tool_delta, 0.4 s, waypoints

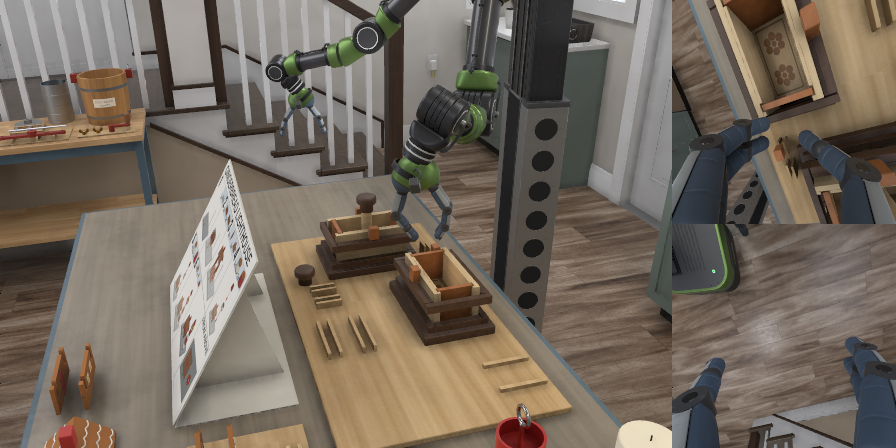R -143 714 2218, 0 100 0, -100 0 -2, 126, tips 0 -75 146, 12 74 147, -12 74 147. L 154 573 1123, 18 97 -15, -96 21 19, 31, tips 0 25 145, 12 -24 147, -12 -23 147. Base. Camera 699, -2 44 90, 100 4 0

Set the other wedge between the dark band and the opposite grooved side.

R500500500500500500500 L445498515510474423499t500500500i500500500m500500500 B500500500
